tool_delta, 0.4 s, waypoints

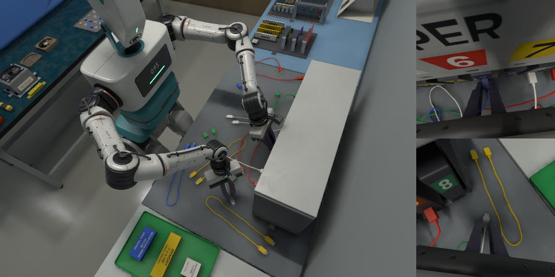R -30 952 299, 13 94 -32, -93 0 -37, 16. L 155 907 495, 33 93 -16, -46 1 -89, 16. Base. Camera 968, -11 85 52, 99 13 0

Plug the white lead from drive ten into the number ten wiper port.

R504500484500501501484 L502501504500501500514 B499500500
